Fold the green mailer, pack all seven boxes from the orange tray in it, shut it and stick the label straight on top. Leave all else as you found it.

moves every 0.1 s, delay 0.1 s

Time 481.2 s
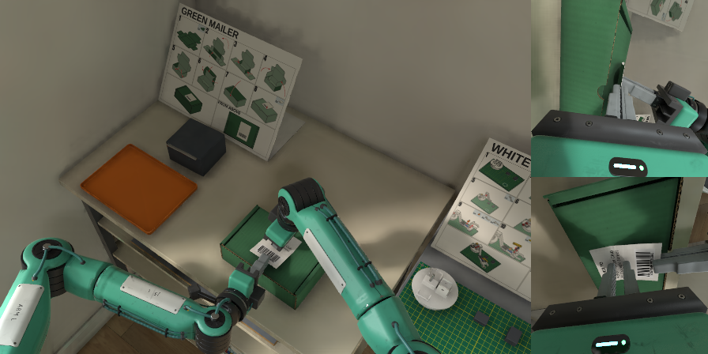C552 R510756403483598513438500421013e558706312 L501752393546522586511403520001e389736376

R500510500
L500496499
hold
L500496499502500498510
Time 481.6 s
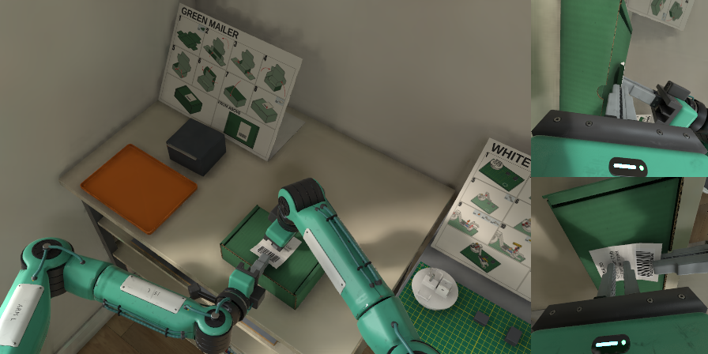C552 R510756403483598513438499421013e558706312 L501752393546523586511403520002e389736376

L500497499502500498508
hold
R500507499 L499501498500500500500
L497500497
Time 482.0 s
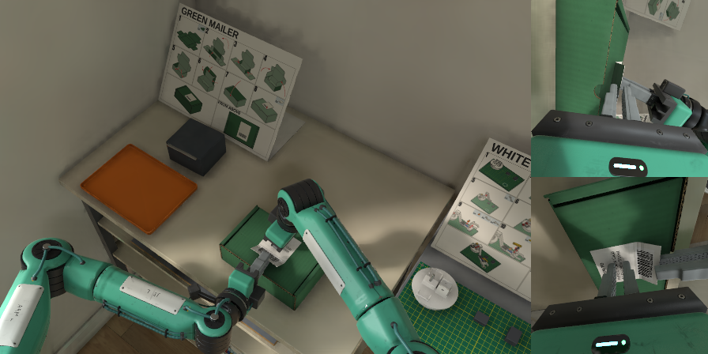C552 R510757403484598514438501421012e558706312 L501751392546521586510402518009e389736376

L492498491
L489496486e495498500
L488495485e495497500
R499500498 L486492487499500500500e492497500
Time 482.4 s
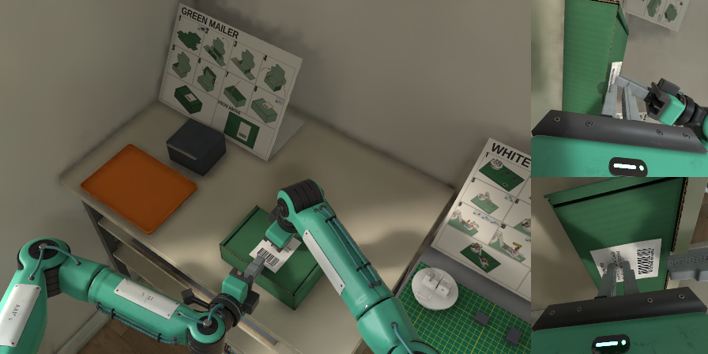C552 R510757403484598514438501421012e558706312 L497750388546521586510402518009e386735376

R497488496 L481489490497500501500e486493501
R491483487 L477485493496500502500
R481486475 L476482492496500503500
R481501475 L482486493
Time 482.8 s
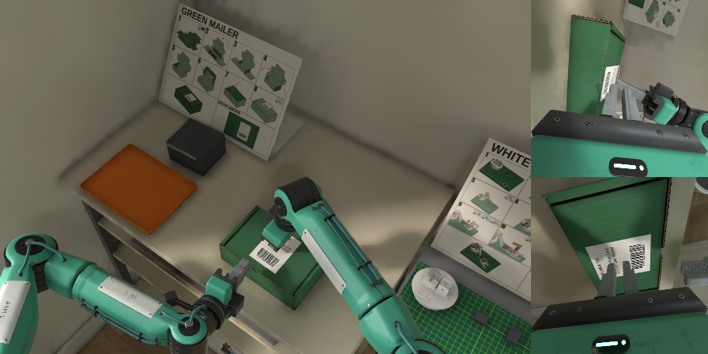C552 R506753398484598513438500421012e561704310 L488744384546526585512404523009e379731376

R491515486 L491493497
R498518496
R501510500 L501500500
R501497501e497497503
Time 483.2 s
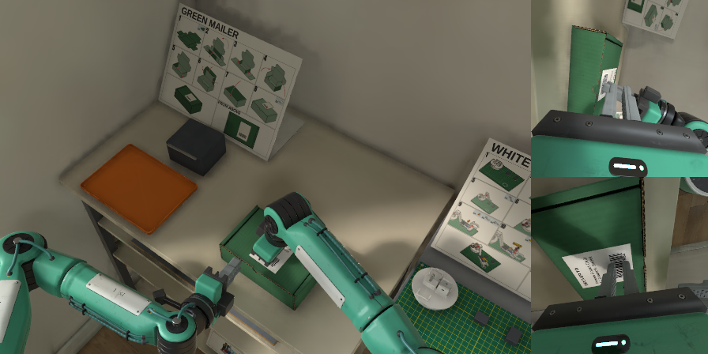C552 R504757395483598513438500421012e562707309 L486743384545527585513404524009e377730376

R504486504e496491503 Le501499500
R509482510e494491504
R514489516e490497507
R517496521e487500508
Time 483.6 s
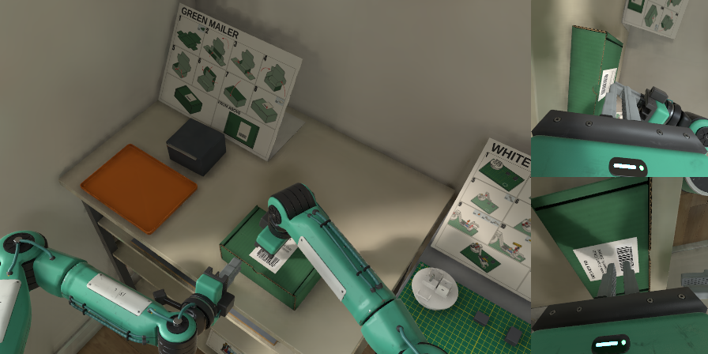C552 R507753400483598513438500421012e560703310 L486743384545527585513404524009e377730376

R519500523
R515505518
R507514507
R501517500
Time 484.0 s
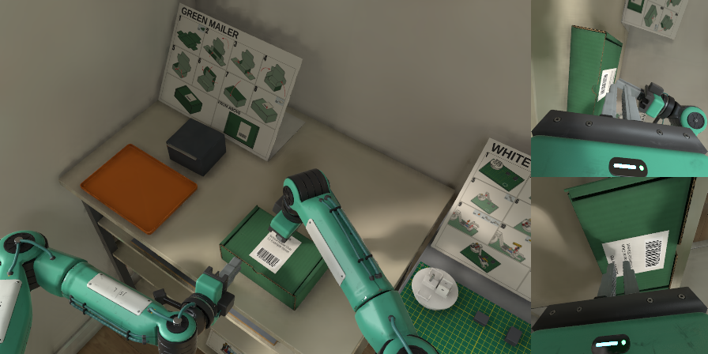C552 R513756407483598513438500421012e556705313 L486743384545527585513404524009e377730376

R500509498
L500500499
hold
hold
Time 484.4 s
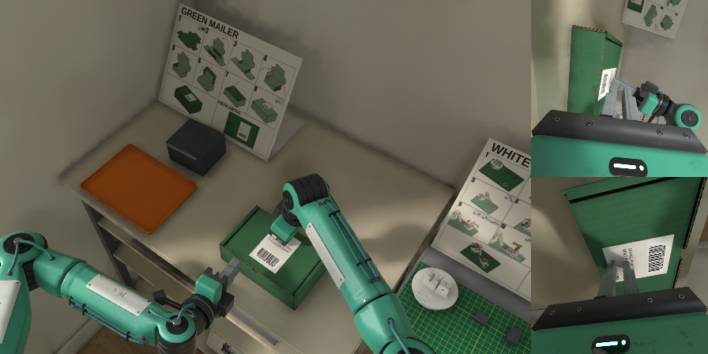C552 R513757407484598514438501421012e556706313 L486743383545527585513404524009e377730376

hold
R501482497499500500538 L492483506496500502540
R503460494e500478499 L483468514492500504540
R506447484 L479459516491500505539
R509451472 L481462513491500505500
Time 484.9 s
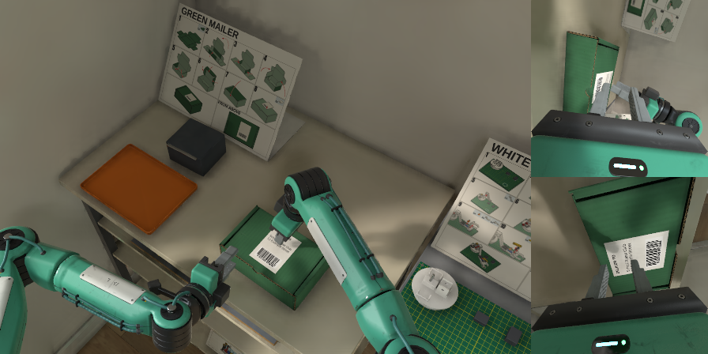C552 R514746406484598513438500421050e558699311 L481735388544535583517406531054e370722376

R514456466 L489476507
R515460467500500500500 L497491502498500501500
R509475479
R503491492
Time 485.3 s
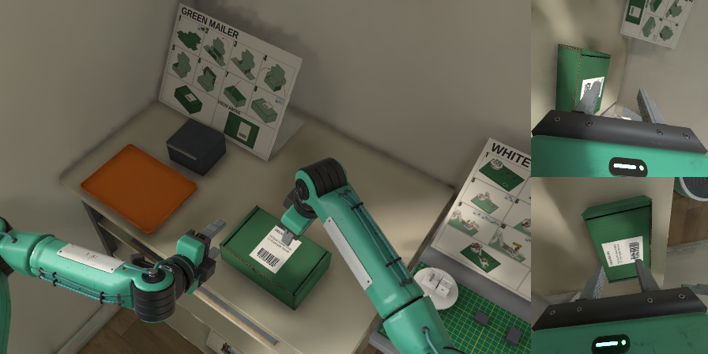C552 R519729393484598514438501421050e568692303 L477726390543542580520409537060e367717376

hold
hold
hold
hold
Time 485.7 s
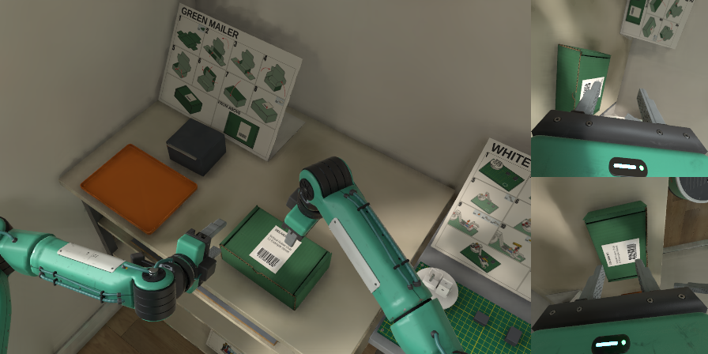C552 R519728393484598513438500421050e568692303 L477727391543542580520409537060e367717376

hold
hold
hold
L500499499
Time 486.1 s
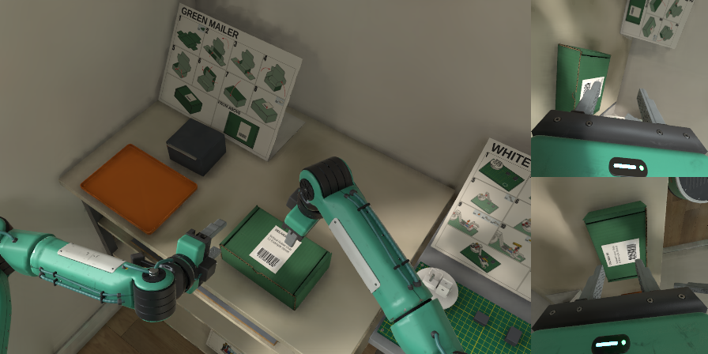C552 R519728393484598513438500421050e568692303 L477727390543542580520409537060e367717376

hold
hold
hold
hold
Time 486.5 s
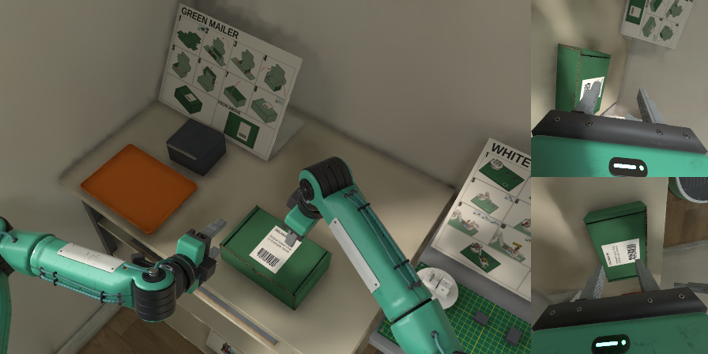C552 R519728393484598513438500421050e568692303 L477727390543542580520409537060e367717376

done
